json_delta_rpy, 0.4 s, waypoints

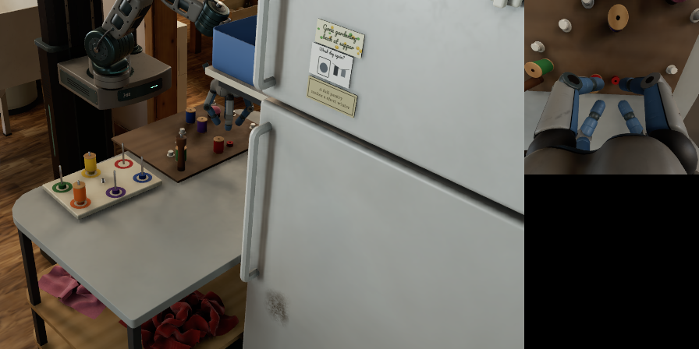R 589 54 98, -1 -1 -100, 65 76 -1, 42, tips 0 -30 157, 30 0 157, 0 30 157, -30 0 158. Camera 1808 -1103 988, -57 62 -54, 70 71 7

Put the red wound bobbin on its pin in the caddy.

{"arm": {"position": {"x": 2.6, "y": 9.5, "z": -20.2}, "rotation": {"roll": 0.3, "pitch": -0.3, "yaw": 0.0}, "thumb": {"thumb_x": 0.0, "thumb_y": 0.1, "thumb_z": -0.3}, "index": {"index_x": 0.3, "index_y": 0.0, "index_z": 0.0}, "middle": {"middle_x": 0.0, "middle_y": 0.2, "middle_z": 0.0}, "ring": {"ring_x": 0.1, "ring_y": 0.0, "ring_z": 0.0}}}
